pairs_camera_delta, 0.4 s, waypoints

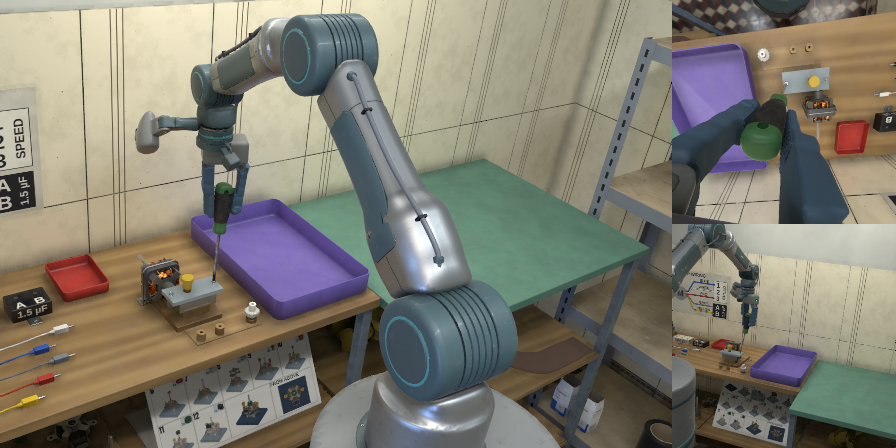R -235 -29 1466, -11 87 48, -96 3 -27, 31. Camera 930, 12 -87 -48

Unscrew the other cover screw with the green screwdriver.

position x=-17 y=+10 z=-18 rotation rx=+6.4 ry=-50.0 rz=-27.3 grip=-30
